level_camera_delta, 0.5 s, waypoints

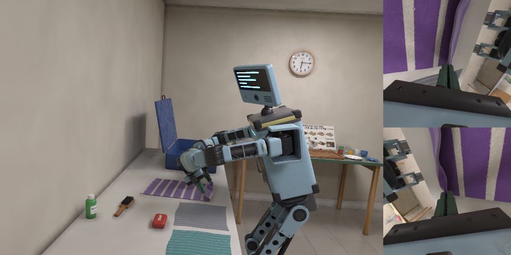R 156 616 1724, 57 82 -9, -81 58 13, 4. L 105 608 1497, 57 82 -8, 81 -58 -12, 3. Base. Camera 662, 1 16 99, 100 -6 0

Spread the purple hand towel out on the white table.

R486508503498500487497 L485513502498500486502 B500500500
